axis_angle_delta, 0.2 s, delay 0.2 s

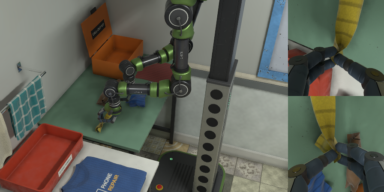R 435 100 90, 54 0 -84, 84 1 54, 0, tips 0 -6 142, 12 7 145, -12 7 145. L 437 302 90, 53 0 -84, -84 -1 -53, 0, tips 0 5 142, 12 -7 145, -12 -7 145. Base. Camera -278 1647 1401, 27 -75 -60, -94 -34 1

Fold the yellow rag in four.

right position: -3.3 0.0 -2.2; rotation: 0.01 -1.00 -0.01 4.1; thumb: 0.0 1.4 -0.7; index: 0.0 -1.1 -0.4; middle: 0.0 -1.2 -0.5
left position: -3.3 0.0 -2.4; rotation: 0.06 -1.00 0.00 4.5; thumb: 0.0 -1.2 -0.6; index: 0.0 1.1 -0.6; middle: 0.0 1.3 -0.6
base: 0.0 0.0 0.0
